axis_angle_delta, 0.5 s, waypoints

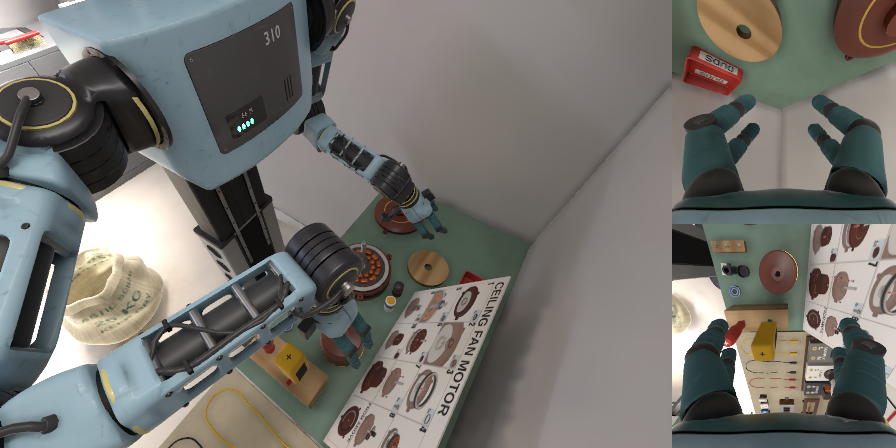R 344 -168 1070, -1 1 -100, 100 -5 -1, 112, tips 19 -66 131, 19 66 131, -19 66 131, -19 -66 131. L 385 253 933, 47 40 -78, -65 76 0, 57, tips 18 37 131, 19 -37 131, -19 -37 131, -19 37 131. Base. Camera 457 -301 1583, -35 50 -79, 83 55 -2

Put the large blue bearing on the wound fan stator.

right position: -0.4 0.6 0.2; rotation: -0.83 -0.55 0.00 0.3; thumb: 0.0 0.0 0.0; index: 0.0 0.0 0.0; middle: 0.0 0.0 0.0; ring: 0.0 0.0 0.0
left position: -0.3 0.5 0.0; rotation: -0.93 -0.37 0.00 0.3; gripper: 5.7; thumb: 0.0 0.0 0.0; index: 0.0 0.0 0.0; middle: 0.0 0.0 0.0; ring: 0.0 0.0 0.0
base: -6.1 7.0 6.4
